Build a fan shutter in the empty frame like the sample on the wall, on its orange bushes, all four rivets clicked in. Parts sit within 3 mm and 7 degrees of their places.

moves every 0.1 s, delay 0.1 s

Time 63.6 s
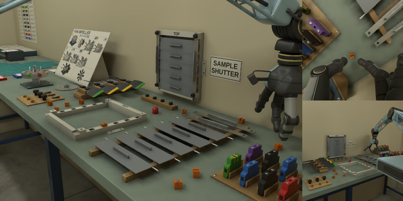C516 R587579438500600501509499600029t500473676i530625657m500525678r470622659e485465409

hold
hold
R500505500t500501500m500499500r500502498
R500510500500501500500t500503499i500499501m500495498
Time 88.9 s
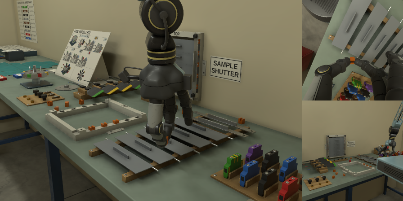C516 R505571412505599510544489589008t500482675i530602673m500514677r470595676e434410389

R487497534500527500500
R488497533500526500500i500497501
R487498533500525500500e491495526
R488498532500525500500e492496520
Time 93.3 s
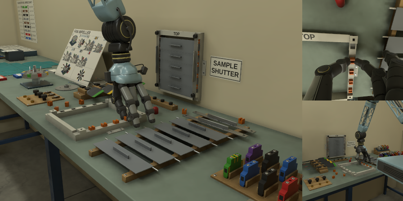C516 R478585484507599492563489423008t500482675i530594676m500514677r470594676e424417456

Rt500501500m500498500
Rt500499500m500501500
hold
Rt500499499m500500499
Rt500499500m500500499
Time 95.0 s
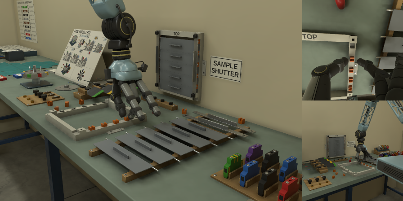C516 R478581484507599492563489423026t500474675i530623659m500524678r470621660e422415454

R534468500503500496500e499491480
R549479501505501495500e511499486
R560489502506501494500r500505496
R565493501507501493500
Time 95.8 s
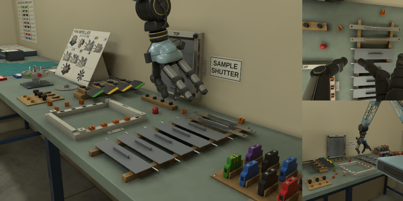C516 R517566485521598505560491421029t500473675i530625657m500526678r470625657e433416443

R566502502508501491500
R566504502508501491500
R566507501507501491500
R564508502507501492500e537528485
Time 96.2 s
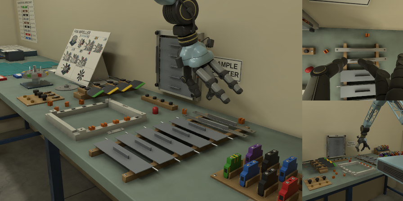C516 R545567486532594515558493419029t500473675i530625657m500526678r470625656e446424439

R560508502507501492500e536528484
R551510501506501493500e531527486
R536516502505501494500e525524492
R522523502
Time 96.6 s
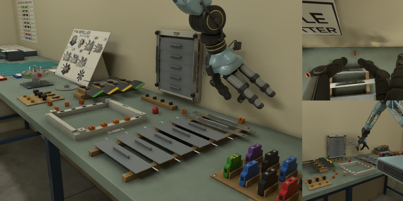C516 R569570487541589522557494418029t500473675i530625657m500526678r470625656e460435434

R510524501502500497500
R503520500
R500511500
R499504500
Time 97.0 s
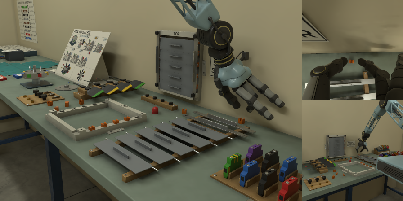C516 R575579488544587524556495417029t500473675i530625657m500526678r470625656e467442433

R499501500
hold
hold
R500504500t500501500m500499500
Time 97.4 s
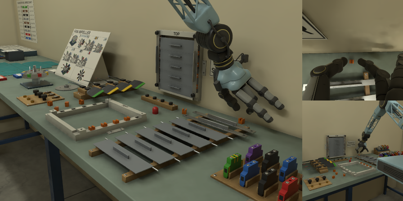C516 R575580488544586524556495417029t500473675i530625657m500526678r470625656e467443434

R499510500500501501500t500502499i500499501m500496499r500498502
R499517500500502501500t500501500i500500499m500499500r500500501
R499521500500502500500t500501500i500499500m500498500r500499501
R500517499t500504500i500496503m500495499r500497503
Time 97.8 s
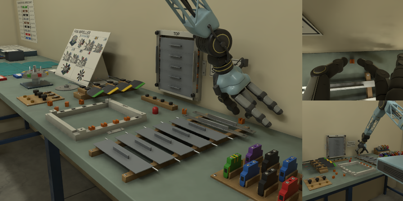C516 R575584488544587524555495416026t500474675i530624658m500524677r470625657e468445435

R500511499500501500500t500501501i500501499m500498501r500500499
R500505500t500504501i500502499m500496501r500502498
Rt500506501m500497501
Rt500504500m500495500
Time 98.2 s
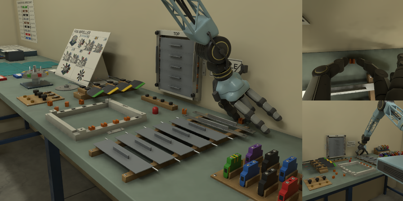C516 R575588487544587523554495416020t500477676i530625657m500520678r470624658e470448436

Rt500505500m500494500
Rt500503500m500498500
Rt500504499i500499501m500496498r500498501
Rt500506498i500496504m500491496r500493506
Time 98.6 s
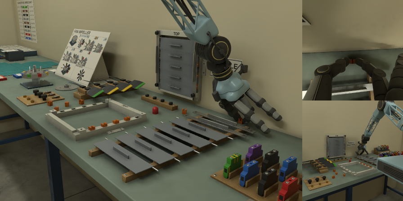C516 R575588488544587523554495416013t500480676i530625657m500517679r470625657e470448436

Rt500508497i500491507m500488495r500493506
Ri500491507m500489496r500492506
Rt500508497i500492506m500489496r500492506
Ri500492506r500492506
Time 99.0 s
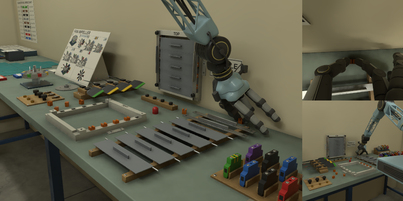C516 R575588488544587523554495416011t500481676i530616664m500516678r470616664e470448436

Ri500492505r500492505
R500500499i500492505r500492505
R500494499i500492505r500492505
R498486500500501500500i500492505r500492505
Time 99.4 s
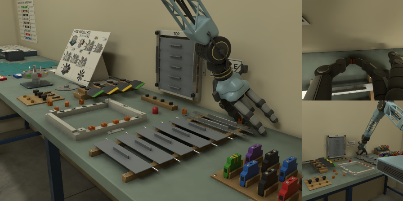C516 R575588487544587523554495416011t500481676i530607670m500516678r470606670e470448436

R492474502500503500500t500505498i500492504m500492497r500492504
R484469504500507500500t500503499i500498501m500496499r500497501
R477475506500510500500t500504499i500501499m500495499r500502499
R472487507499512500500i500503498m500493498
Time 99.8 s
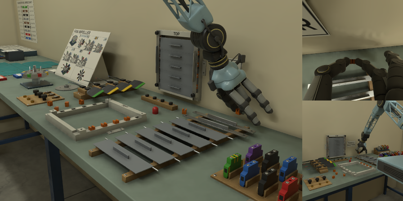C516 R571578488545587521548496412012t500481676i530600674m500516678r470599674e464441439

R471494507499513500500t500505498i500500499m500491497r500501499
R470495507499513500500t500507498i500497501m500490496r500497501
R470495506499513500500t500508497i500496502m500489495r500496502
R470497506499513500500i500496502m500488495r500496502
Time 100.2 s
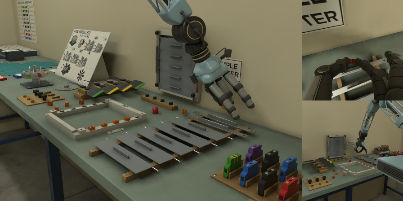C516 R559576490548587512532496405011t500481676i530599674m500516678r470600674e450434454

R470499507499514500500r500496502e463498540
R470499507499514500500i500497501m500489496e462501539
R470499507499514500500e461503540
R469500507499514500500e460506540
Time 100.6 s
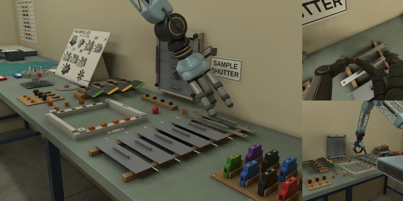C516 R547575492549587503514495401011t500481676i530595676m500516678r470596676e435433469

R469501507499514500500e459508539
R469502507499514500500e458511538
R467502508499515500500e456513538
R464503508499516500500e454515538
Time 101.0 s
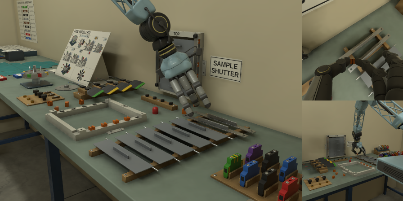C516 R534575495549587493494495400011t500481676i530594676m500516678r470596676e420435483

R462504509499516499500
R462505509499517499500
R462508509499517500500
R470513507499514500500
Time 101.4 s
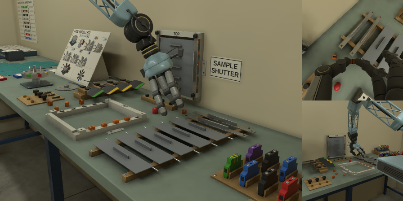C516 R519577498547586482471495404011t500481676i530594676m500516678r470596676e401441497

R481519504499509500500
R492522501
R497521500500501501500
R499514500t500505498m500492497r500499500
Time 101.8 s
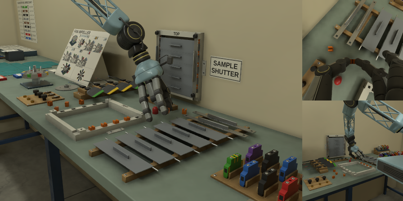C516 R512584499544586476461494408011t500481676i530594676m500516678r470596676e393450505

R500507500t500503499i500503499m500495499r500502499
Ri500507497r500507497
Ri500509496m500495498r500509496
Ri500508496r500508496
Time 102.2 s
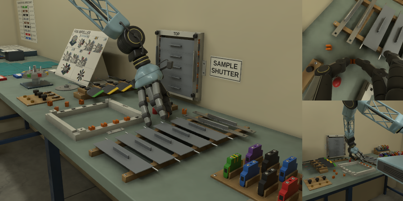C516 R511587499544587476461494408012t500481676i530599674m500517679r470599674e394452506

hold
Ri500504498r500503498
hold
R500500500
R500502500
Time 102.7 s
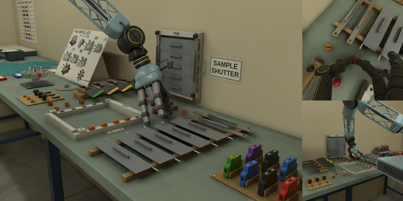C516 R512587499544587476461494408012t500481676i530607670m500517678r470606671e394451506

R500504500
R500505500
R500505500
hold
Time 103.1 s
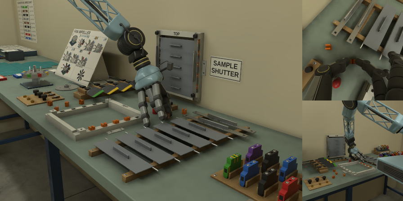C516 R512588499544587476461494408012t500481676i530607670m500517678r470606670e395452507

R500500500
Rt500504499i500499500m500493498
Ri500498501r500499501
Ri500498501r500498501
Ri500498501
hold
Rr500499500
Rt500502499m500497499
Rt500499500i500501500m500501500r500501500
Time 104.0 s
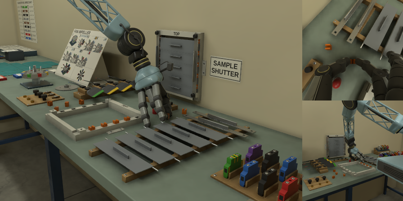C516 R512589499544587476461495408012t500481676i530604671m500517678r470603672e395453507

Rr500501500
Rt500499500
Rt500498500m500501500
hold
Rt500494500m500505500
Rt500494500m500504500
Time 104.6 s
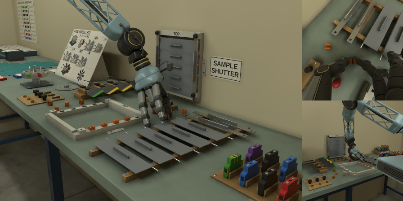C516 R512589499544587476461495408015t500480676i530605671m500519679r470604672e395453507

Rt500494500
hold
hold
hold
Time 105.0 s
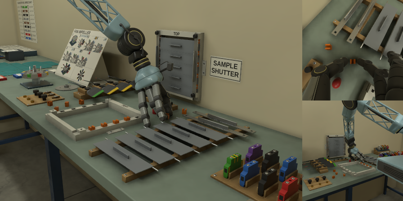C516 R511589499544587476461495408025t500474676i530605671m500523679r470604672e395453507

hold
Rt500499501
hold
Rt500500501
hold
R500500499
Ri500501499r500501499
R500495499t500499500i500510493m500501499r500510493
R500488500i500515490r500515490
R500478500i500514490r500513491
R500469500t500501500i500510492r500510492
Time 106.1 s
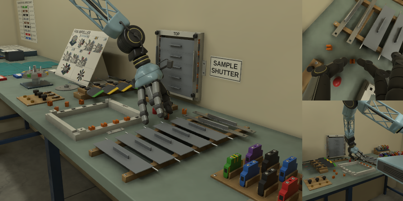C516 R511585499544587476461495408026t500474676i530617664m500523678r470615664e394451506

R500470500500497501500t500501500r500507495
R500479499501493502500i500503497r500505496
R501490497501486505500
R502496496500479507500r500501499
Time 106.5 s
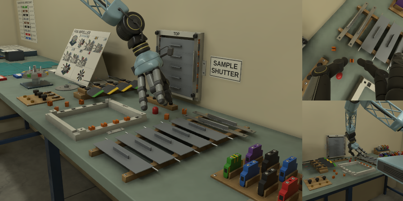C516 R511575499544588480467495406026t500474676i530619662m500524678r470624658e392443501

R502498497500474509500i500503497e538464457
R501499497500472510500i500503497e537470458
R501499498500472510500e534477462
R501499499499471510500i500505496e532483465
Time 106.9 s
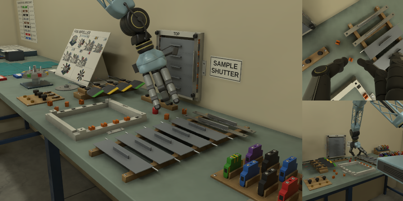C516 R512575499537593494504492400026t500474676i530616665m500524678r470625657e405430486

R502499499497470510500i500506495
R502499498496469510500
R502499499494466510500i500505496
R502499499492461511500i500505496
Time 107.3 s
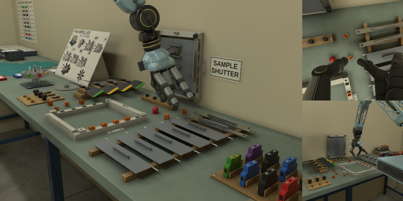C516 R512575498525597503546490412026t500474676i530619662m500524678r470625657e418424473

R502499500491461510500i500505496
R502500500491464508500i500503497
R501501500491470505500
R501502501493477503500
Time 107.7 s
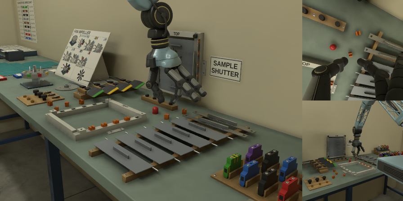C516 R512574499512599500585489449026t500474676i530623658m500524678r470625657e428424464

R500507501496486502500
R500514499498494501500
R500515499
R500509501
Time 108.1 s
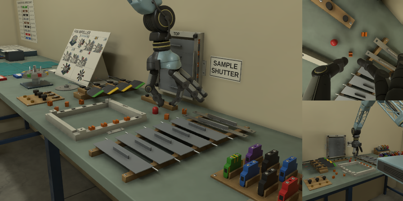C516 R513579498511599496593489466026t500474676i530625657m500524678r470625657e432428466

hold
R500500500500500500500
hold
hold
R500504500t500501500m500499501
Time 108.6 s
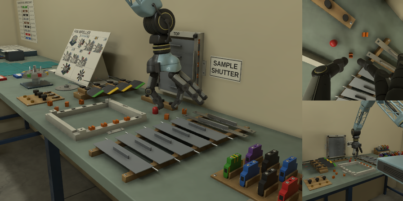C516 R513579499511599496593489466026t500474676i530625657m500524678r470625657e432428466

R499509500t500503499i500499501m500497499r500499501
R499516500500499500500t500507498i500495504m500491497r500495504
R499519500t500502500i500501500m500498500r500501500
R499517500501499500500t500504500m500498501
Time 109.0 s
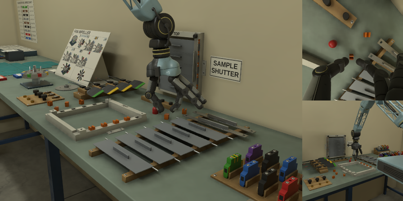C516 R512584499511599496594489467017t500478675i530622659m500519676r470622659e434430467

R500512500t500503501m500499502
Rt500504501m500496501r500501499
Rt500504500m500495500
Rt500501499m500498499
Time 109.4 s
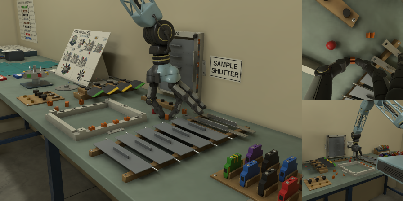C516 R512588499511599497594489467012t500481676i530625657m500517678r470625657e436433468

R500500500t500505498i500497503m500492497r500497503
Rt500509496i500493506m500486494r500493506
Rt500512496i500493506m500483493r500493506
Ri500492506r500492506
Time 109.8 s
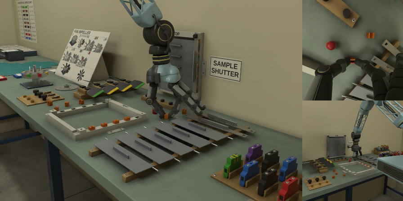C516 R512588499511599497594489467008t500483675i530619662m500515677r470619662e436433468

Ri500492506r500492506
Ri500492506r500492506
Ri500492505r500492505
R500499500i500492505r500492505
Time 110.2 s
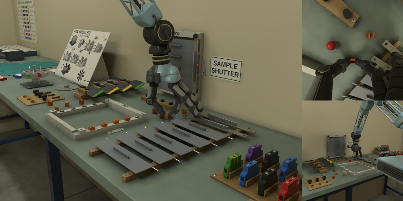C516 R512588499511599497594489467008t500483675i530611667m500515677r470611668e436433468

R500493500i500492505r500492505
R499484499i500492505r500492505
R496472498500502500500i500492504r500492504
R490466496499506500500
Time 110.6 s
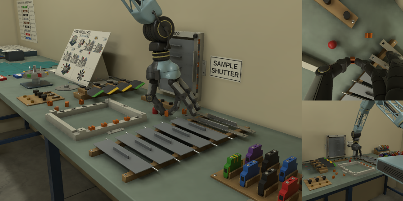C516 R512582498511599497593489466008t500483675i530600674m500515677r470600674e433429466

R476471493499515500500
R462482489499523500500i500497501r500497501
R453494485500528500500
R453500484500528501500
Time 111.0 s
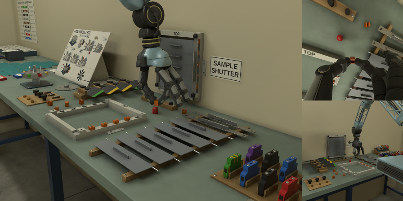C516 R501574495510599494583488446008t500483675i530596676m500515677r470596676e424423466

R462508487499523501500
R473513491499517501500
R485519496499509501500
R494519498
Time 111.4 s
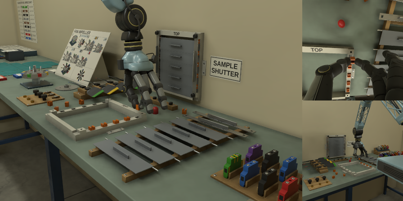C516 R487577490507599491563489423008t500483675i530595676m500515677r470595676e414419468

R499514499500501500500
R500506500500500500500
hold
hold
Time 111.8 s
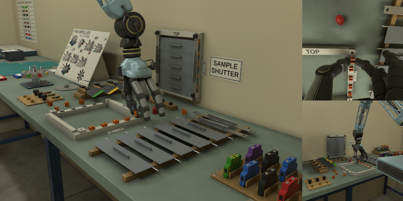C516 R486582490507599491562489423008t500483675i530595676m500515677r470595676e415422471

hold
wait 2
R501500501
R501501502500499500500
R501502502500498500500
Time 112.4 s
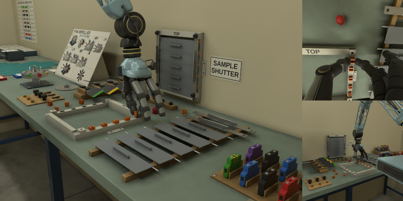C516 R486582490507599491563489423008t500483675i530595676m500515677r470595676e415422471

R501503501
R500503500
R499504499
R499505498
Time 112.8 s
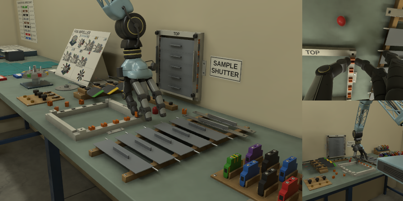C516 R487583491507599491564489424008t500483675i530595676m500515677r470595676e416423471

R500505499
R500503500
R500501500
hold
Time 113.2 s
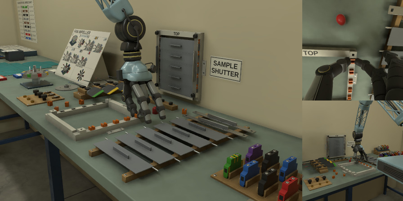C516 R486585490507599491564489424008t500483675i530595676m500515677r470595676e417424472

hold
hold
Rt500508497m500488496
Rt500503499m500496499
Rt500499500m500500499
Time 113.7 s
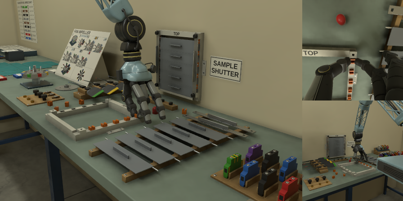C516 R486585490507599491564489424008t500483675i530595676m500515678r470595676e417424472

Rm500500499
Rt500499500m500500499
Rt500499500m500501500
Rt500498500m500501500
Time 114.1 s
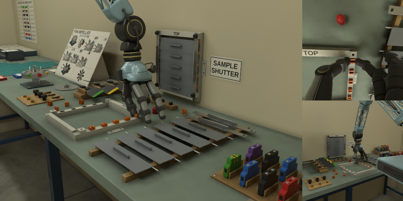C516 R486585490507599491564489424012t500482676i530595676m500517678r470595676e417424472

Rt500498500m500501500
Rt500498500
hold
Ri500502499r500502499
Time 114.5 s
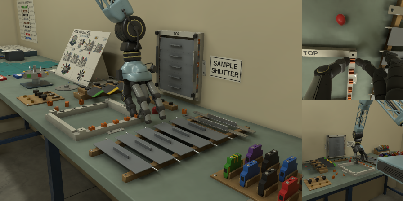C516 R486585490507599491564489424015t500480676i530595676m500518678r470595676e417424472

Ri500515492r500515492
Ri500517491r500517491
R500499500t500498500i500516490m500502500r500516490
R500493500t500495500i500515489m500505500r500515489
R501485500500501500500i500513490r500513490
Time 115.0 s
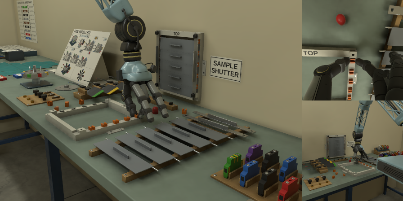C516 R486585490507599491564489424016t500479676i530611668m500519678r470611668e417424472

R504473502501503499500
R510465505501506499500i500505496r500505496
R522466511502514499500
R534476517503522498500
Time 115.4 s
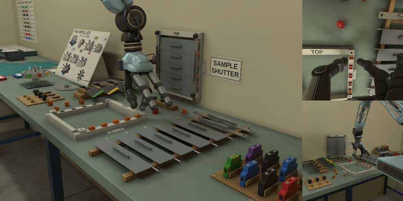C516 R488575491508599492561489421025t500475676i530624658m500523678r470623658e413419469

R545488523503529496500
R550495526503532495500
R551499528504533494500
R551502527503533494500
